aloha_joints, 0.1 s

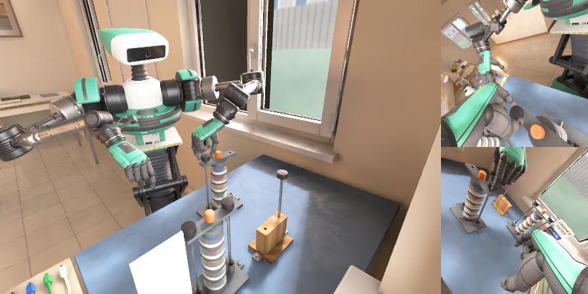R joints 75 53 -65 125 65 -70 29, 453 -74 214, 1 0 -100, 76 64 1, 49, tips 15 3 124, 15 90 125, 6 44 75, -10 40 66, -22 39 59. L joints 109 56 -97 100 130 -72 -62, 452 138 256, -1 -1 -100, 19 98 -1, 13, tips 15 -27 124, 15 -66 125, 6 -44 64, -9 -41 57, -21 -41 52. Torso joints 244. Base. Camera 1095 -56 583, -85 33 -41, 38 92 -5
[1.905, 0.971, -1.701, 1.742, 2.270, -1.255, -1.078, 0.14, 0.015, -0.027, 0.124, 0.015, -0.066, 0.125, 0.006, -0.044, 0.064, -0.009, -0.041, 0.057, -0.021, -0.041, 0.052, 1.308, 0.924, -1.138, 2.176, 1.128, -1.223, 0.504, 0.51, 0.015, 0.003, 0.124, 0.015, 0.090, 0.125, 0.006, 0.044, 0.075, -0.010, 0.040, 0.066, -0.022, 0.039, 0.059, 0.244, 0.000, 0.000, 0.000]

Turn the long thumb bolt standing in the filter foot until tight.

[1.905, 0.972, -1.701, 1.744, 2.268, -1.254, -1.076, 0.00, 0.016, -0.044, 0.119, 0.018, -0.047, 0.119, 0.006, -0.044, 0.063, -0.011, -0.042, 0.056, -0.021, -0.042, 0.051, 1.308, 0.924, -1.138, 2.176, 1.128, -1.223, 0.504, 0.51, 0.015, 0.003, 0.124, 0.015, 0.090, 0.125, 0.006, 0.044, 0.075, -0.010, 0.040, 0.065, -0.021, 0.039, 0.059, 0.244, 0.000, 0.000, 0.000]
